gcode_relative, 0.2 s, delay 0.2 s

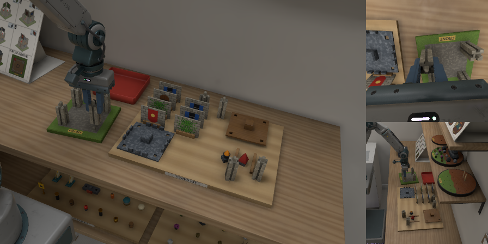R 478 11 99, 1 -1 -100, -15 99 -1, 23. Camera -166 -442 685, 75 22 -63, 35 -93 9

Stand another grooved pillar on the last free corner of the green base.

G91 G1 X0.4 Y0.2 Z-0.6 A0.0 B0.2 C0.2 S0.3
